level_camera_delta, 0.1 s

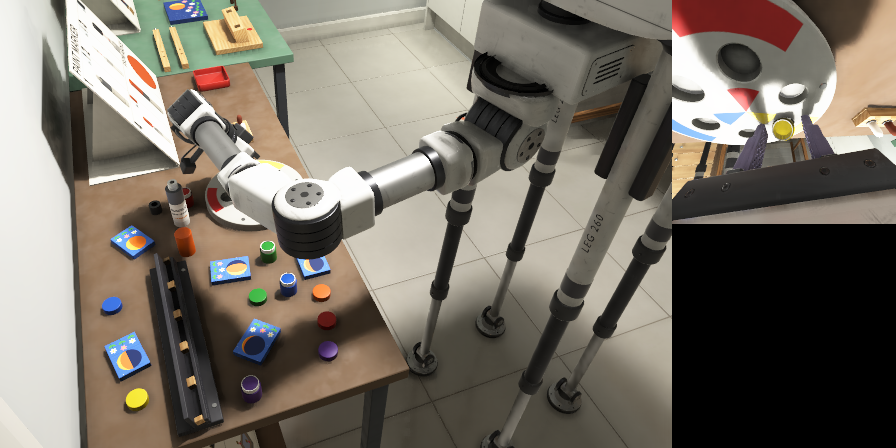R -167 737 925, 39 85 36, -67 0 74, 48. Base. Camera 1534, 0 70 72, 100 -1 0

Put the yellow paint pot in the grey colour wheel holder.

R500500500500500500472 B500500500
